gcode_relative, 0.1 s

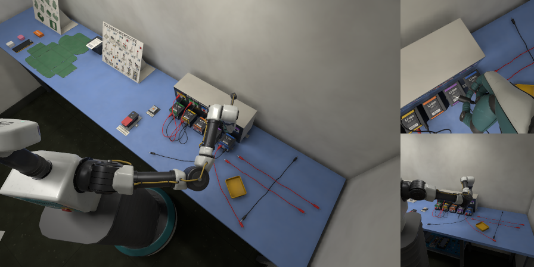R 443 -571 227, 28 61 -74, 6 -78 -62, 1, tips 17 34 106, 18 57 108, 6 45 62, -10 43 56, -22 41 51. Base. Camera -170 -564 1207, 48 8 -87, 13 -99 -3

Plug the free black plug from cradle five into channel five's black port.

G91 G1 X-4.4 Y-13.0 Z-15.2 A-3.3 B0.9 C-5.5 S0.0
M100 (thumb) 0.0 2.0 -1.0
M100 (index) 0.0 -2.0 -1.0
M100 (middle) 0.0 0.0 1.1
